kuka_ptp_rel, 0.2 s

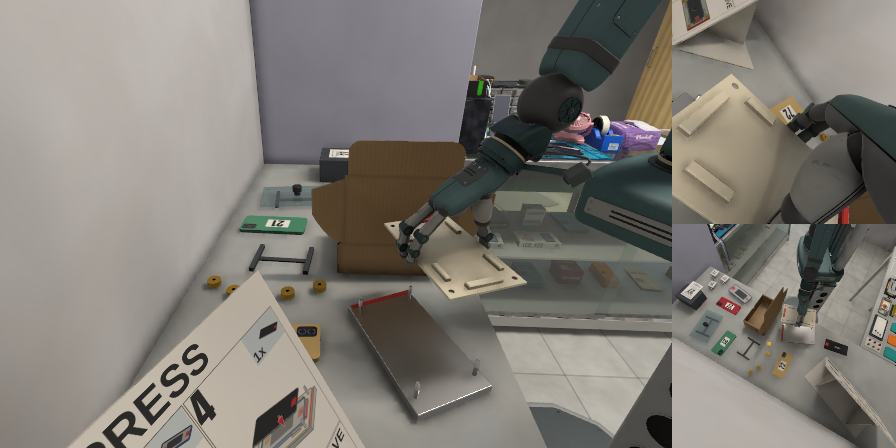R joints -74 18 136 -13 -4, 168 435 150, 5 2 -100, 21 98 3, 96, tips 13 -20 119, 22 108 121, 3 108 121. Torso joints 722. Base. Camera -156 803 452, 76 -43 -49, -48 -88 1

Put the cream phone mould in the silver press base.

PTP_REL {A1 -0.05, A2 5.43, A3 -0.24, A4 -5.20, A5 0.04}
